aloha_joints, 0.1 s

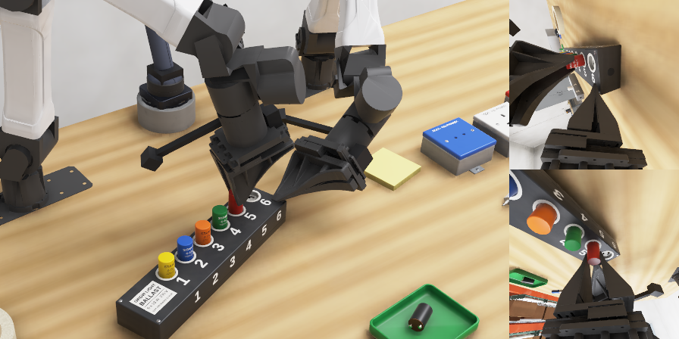R joints 38 7 109 50 79 -37, 312 -94 69, 8 30 -95, -97 24 0, 20. L joints 32 17 131 -22 48 48, 331 -29 48, 16 -88 -45, 18 47 -86, 0. Camera 1039 -687 793, -61 53 -59, 63 77 3
[0.553, 0.302, 2.294, -0.386, 0.842, 0.844, 0.00, 0.664, 0.117, 1.898, 0.871, 1.379, -0.639, 0.26]

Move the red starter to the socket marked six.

[0.553, 0.302, 2.294, -0.386, 0.842, 0.845, 0.00, 0.664, 0.110, 1.867, 0.912, 1.382, -0.625, 0.13]
